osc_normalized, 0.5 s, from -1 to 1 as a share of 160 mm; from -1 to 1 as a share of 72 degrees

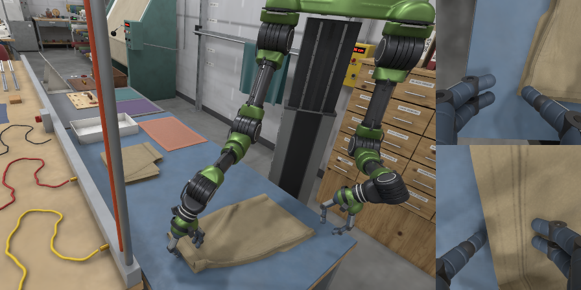R 628 -373 21, -9 7 -99, -78 62 11, 53, tips 0 -35 145, 12 35 146, -12 35 147. L 452 88 107, 11 -25 -96, -53 -83 16, 30, tips 0 24 145, 12 -23 146, -12 -23 146. Base. Camera 1186 -189 737, -86 -17 -47, -24 97 8

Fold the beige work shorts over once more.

[-0.010, 0.005, -0.007, 0.001, 0.002, 0.000, 0.30, 0.000, 0.032, 0.002, 0.000, -0.032, 0.000, 0.000, -0.032, 0.000, 0.000, 0.000, 0.000, 0.000, 0.000, 0.000, 0.52, 0.000, 0.000, 0.000, 0.000, 0.000, 0.000, 0.000, 0.000, 0.000, 0.000, 0.000, 0.000]
